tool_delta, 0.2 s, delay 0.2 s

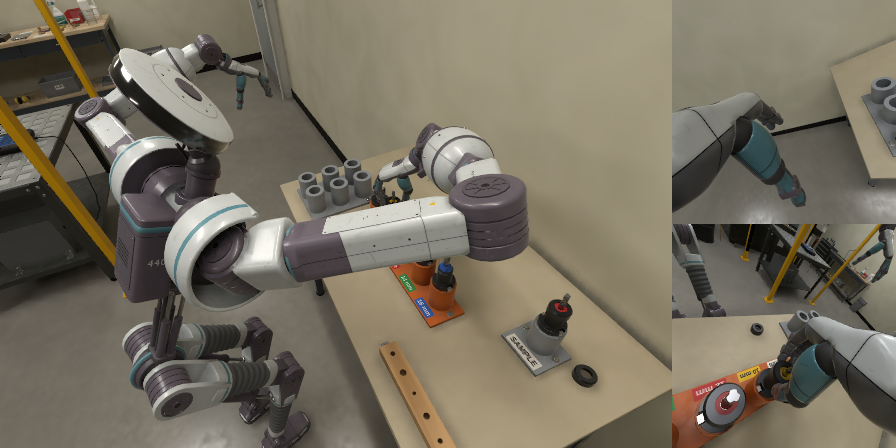R 112 748 901, 1 100 -1, -88 2 48, 40, tips 22 28 153, 34 88 154, 9 89 153. L -395 585 1423, 0 100 0, -75 0 -66, 119, tips 22 14 152, 30 -130 154, 6 -130 154. Camera 916, -7 68 73, 99 10 0

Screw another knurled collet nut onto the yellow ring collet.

R499500501499499574485t503531491i499485496m499486496 L499499501500500500500
